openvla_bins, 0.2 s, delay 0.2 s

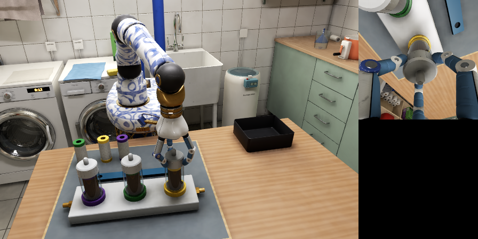R -18 116 803, 2 88 47, 74 -33 59, 50, tips 0 -30 145, 30 18 146, -29 18 146. Base. Camera 1507, -2 -88 -47

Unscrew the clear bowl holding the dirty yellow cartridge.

129 128 127 126 53 89 63 128 128 128 128 128 128 128 128 128 128 128 128
